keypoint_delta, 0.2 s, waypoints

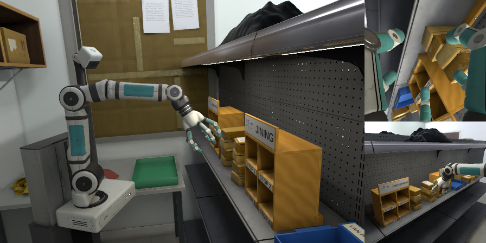R 90 308 1003, 51 85 -14, 72 -52 -46, 99, tips 0 -58 147, 55 -18 146, 34 46 147, -34 46 147, -55 -18 146. Base. Camera 479, -1 21 98, 100 6 0

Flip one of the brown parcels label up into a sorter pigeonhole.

R514489525491504486519495538t500500500i500500500m500500500r500500500l500500500 B500500500
